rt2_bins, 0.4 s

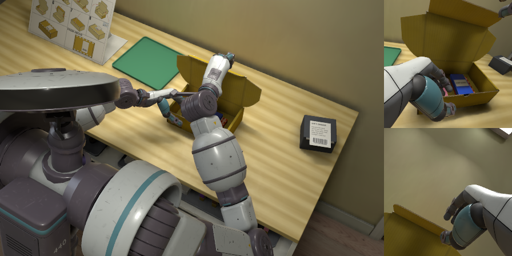R 733 -46 1115, 71 8 -70, 70 1 71, 28, tips 21 34 153, 30 82 155, 6 83 155. L 650 60 890, 0 -71 -71, -100 0 0, 27, tips 21 -34 153, 31 -82 154, 6 -82 155. Base. Camera -307 -491 2206, 55 29 -78, 50 -87 3

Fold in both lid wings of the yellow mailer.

0 135 87 120 156 160 167 193 128 128 128 128 128 128 128 128 128 131 155 155 127 128 128 195 128 128 128 128 128 128 128 128 128 128 128 128
